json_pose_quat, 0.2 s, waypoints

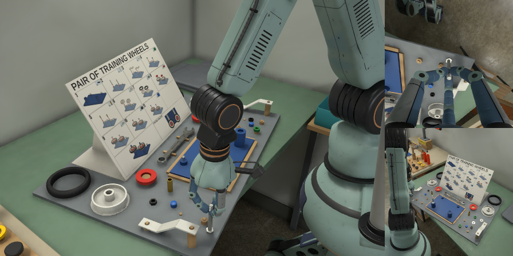R 225 268 89, 0 0 -100, 27 96 0, 4, tips 0 -9 146, 8 5 146, -10 5 146. Base. Camera 35 789 644, 35 -77 -53, -91 -42 0
{"arm": {"position": [0.225, 0.268, 0.089], "rotation": [0.001, 0.134, 0.991, 0.001], "gripper": 0.004, "thumb": [0.000, -0.009, 0.146], "index": [0.008, 0.005, 0.146], "middle": [-0.010, 0.005, 0.146]}, "base": [0.000, 0.000, 0.000]}

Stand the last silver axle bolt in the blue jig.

{"arm": {"gripper": 0.000, "thumb": [0.000, -0.001, 0.142], "index": [-0.003, -0.002, 0.139], "middle": [0.000, 0.000, 0.140]}}
